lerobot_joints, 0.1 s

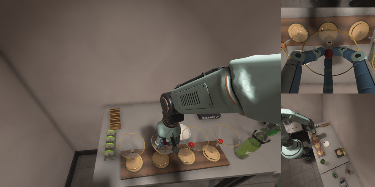R joints -12 4 131 -2 40 -46, 329 72 211, 0 0 -100, 49 87 -1, 16, tips 0 -16 146, 15 10 146, -13 8 146. Torso joints 311. Base. Camera 54 204 751, 75 -6 -66, -8 -100 0
{"j1.pos": -12.5, "j2.pos": 4.3, "j3.pos": 130.7, "j4.pos": -1.9, "j5.pos": 40.3, "j6.pos": -46.5, "grip.pos": 11, "thumb_x.pos": 0.0, "thumb_y.pos": -15.5, "thumb_z.pos": 146.2, "index_x.pos": 14.7, "index_y.pos": 10.0, "index_z.pos": 146.2, "middle_x.pos": -12.8, "middle_y.pos": 7.7, "middle_z.pos": 146.4, "t1.pos": 310.8, "forward.pos": 0.0, "left.pos": 0.0, "turn_left.pos": 0.0}

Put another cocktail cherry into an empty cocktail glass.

{"j1.pos": -12.5, "j2.pos": 5.5, "j3.pos": 131.3, "j4.pos": -2.0, "j5.pos": 38.3, "j6.pos": -46.4, "grip.pos": 1, "thumb_x.pos": 0.0, "thumb_y.pos": -13.1, "thumb_z.pos": 144.7, "index_x.pos": 11.2, "index_y.pos": 8.0, "index_z.pos": 144.2, "middle_x.pos": -9.8, "middle_y.pos": 6.2, "middle_z.pos": 144.9, "t1.pos": 310.9, "forward.pos": 0.0, "left.pos": 0.0, "turn_left.pos": 0.0}
